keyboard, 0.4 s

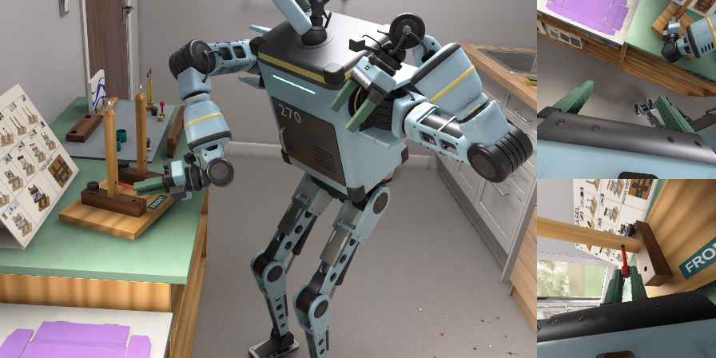R -272 664 1205, -96 23 -12, 15 86 48, 14. L 194 380 1079, -50 86 -8, -16 0 99, 110. Base. Camera 765, 4 45 89, 100 -8 0

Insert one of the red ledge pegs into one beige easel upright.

R> a4 r1 w3 q1 x14
